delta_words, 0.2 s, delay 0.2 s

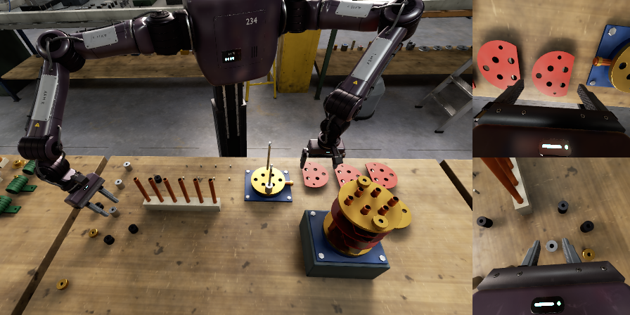R -467 680 395, 48 86 -14, -27 0 -96, 44. L 282 665 545, 1 100 7, -100 0 5, 110. Base. Camera 736, -3 75 67, 100 4 0

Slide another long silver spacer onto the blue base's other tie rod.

R right 1 down 26 L right 0 tipaway 0 B500500500
